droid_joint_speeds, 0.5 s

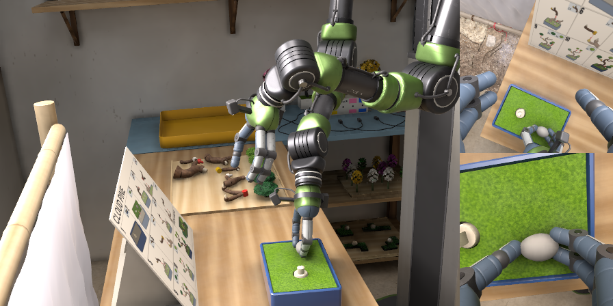R joints -43 14 59 18 -34 144, 464 138 75, 12 -3 -99, -42 -91 -2, 29, tips 0 -23 145, 12 23 146, -12 23 146. L joints 1 11 101 39 -92 86, 608 161 311, 39 1 -92, -4 -100 -3, 85, tips 0 52 146, 12 -50 147, -12 -50 147. Torso joints 784. Base. Camera 1070 1118 734, -38 -86 -34, -90 43 -6

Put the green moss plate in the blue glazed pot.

[0.00, 0.00, 0.00, 0.00, 0.00, 0.00, 0.67, 0.000, -0.056, 0.016, 0.000, 0.048, 0.011, 0.000, 0.048, 0.011, 0.00, 0.00, 0.00, 0.00, 0.00, 0.00, 0.33, 0.000, 0.000, 0.000, 0.000, 0.000, 0.000, 0.000, 0.000, 0.000, 0.000, 0.000, 0.000, 0.000]
